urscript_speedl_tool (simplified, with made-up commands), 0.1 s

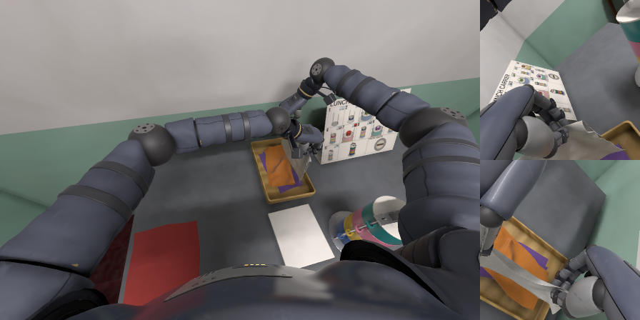R 207 463 507, 22 97 9, -95 24 -18, 0, tips 15 42 122, 21 55 125, 5 56 124, -12 52 122, -28 54 109. L 244 453 355, 23 97 7, -95 24 -19, 0, tips 15 -43 122, 21 -56 125, 4 -57 124, -13 -53 122, -28 -55 109. Base. Head -9 54. Camera 666, 0 81 58, 100 0 0

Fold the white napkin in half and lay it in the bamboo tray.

right: speedl(in_tool([0.005, -0.033, 0.039, 0.06, 0.02, -0.01]), a=5)
right: rq_move(255)
right: set_thumb([0.000, 0.000, 0.000])
right: set_index([0.000, 0.000, 0.000])
right: set_middle([0.000, 0.000, 0.000])
right: set_ring([0.000, 0.000, 0.000])
right: set_little([0.000, 0.000, 0.000])
left: speedl(in_tool([-0.005, -0.011, 0.047, 0.00, 0.00, 0.00]), a=5)
left: rq_move(255)
left: set_thumb([0.000, 0.000, 0.000])
left: set_index([0.000, 0.000, 0.000])
left: set_middle([0.000, 0.000, 0.000])
left: set_ring([0.000, 0.000, 0.000])
left: set_little([0.000, 0.000, 0.000])
set_base([0.000, 0.000, 0.00])
set_head([0.00, 0.00])
